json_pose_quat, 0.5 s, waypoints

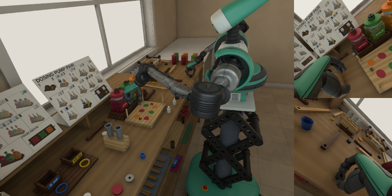R 336 -530 30, 0 -1 -100, 100 0 0, 23, tips 15 26 125, 24 64 125, 7 64 126, -10 40 63, -21 39 57. L 464 315 206, -1 0 -100, -100 1 1, 38, tips 15 -20 125, 24 -73 125, 7 -73 126, -10 -40 66, -21 -39 60. Base. Camera 36 1008 670, 40 -78 -48, -91 -40 -10
{"right": {"position": [0.336, -0.530, 0.030], "rotation": [0.002, 0.708, 0.706, -0.004], "gripper": 0.023, "thumb": [0.015, 0.026, 0.125], "index": [0.024, 0.064, 0.125], "middle": [0.007, 0.064, 0.126], "ring": [-0.010, 0.040, 0.063], "little": [-0.021, 0.039, 0.057]}, "left": {"position": [0.464, 0.315, 0.206], "rotation": [0.005, 0.705, -0.709, -0.001], "gripper": 0.038, "thumb": [0.015, -0.020, 0.125], "index": [0.024, -0.073, 0.125], "middle": [0.007, -0.073, 0.126], "ring": [-0.010, -0.040, 0.066], "little": [-0.021, -0.039, 0.060]}, "base": [0.000, 0.000, 0.000]}

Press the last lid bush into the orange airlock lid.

{"right": {"position": [0.341, -0.522, 0.125], "rotation": [0.003, 0.708, 0.706, -0.004], "gripper": 0.008, "thumb": [0.016, 0.036, 0.122], "index": [0.023, 0.058, 0.124], "middle": [0.006, 0.059, 0.124], "ring": [-0.010, 0.040, 0.059], "little": [-0.021, 0.039, 0.054]}, "left": {"rotation": [0.006, 0.705, -0.709, -0.004], "index": [0.024, -0.074, 0.126], "middle": [0.007, -0.073, 0.125]}, "base": [0.000, 0.000, 0.001]}
